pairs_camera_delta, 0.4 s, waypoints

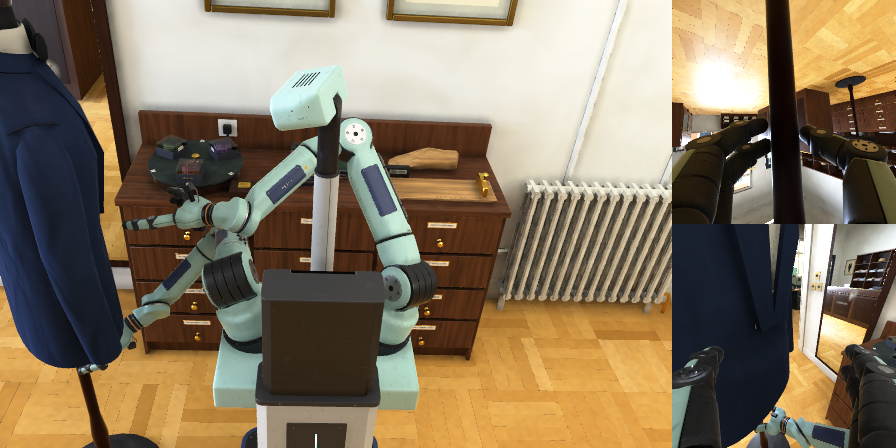R -485 -38 1644, -90 -8 42, 41 -45 79, 152, tips 0 -92 177, 15 90 178, -15 90 178. L -796 432 1932, -77 59 -24, 58 50 -64, 37, tips 0 31 176, 15 -30 178, -15 -26 178. Camera 2162, 5 -81 -58

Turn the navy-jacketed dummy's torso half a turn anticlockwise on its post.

R: position x=+9 y=+72 z=-130 rotation rx=-3.4 ry=-2.3 rz=-2.5 index index_x=+0 index_y=+0 index_z=+0 middle middle_x=+0 middle_y=+0 middle_z=+0 | L: position x=+1 y=+0 z=+0 rotation rx=+0.0 ry=+0.0 rz=-0.1 grip=-15 thumb thumb_x=+0 thumb_y=-20 thumb_z=-7 index index_x=+0 index_y=+16 index_z=-4 middle middle_x=+0 middle_y=+14 middle_z=-5
